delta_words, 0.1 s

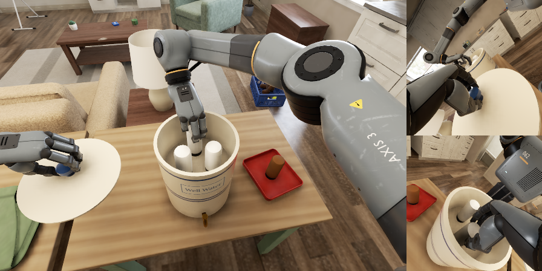R -24 409 378, 0 100 0, 35 0 -94, 38, tips 18 19 123, 26 73 125, 6 74 124, -13 42 57. L -314 387 237, 26 95 17, -91 30 -28, 25, tips 17 -26 123, 25 -67 125, 6 -67 124, -14 -62 121. Camera 678, 0 76 65, 100 0 0

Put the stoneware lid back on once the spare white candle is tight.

R right 1 near 1 cw 27 close 15t503526494i499485497m500488496r500501499 L up 2 near 1 tipaway 0 close 15t503475492i498521492m500512495r500500500
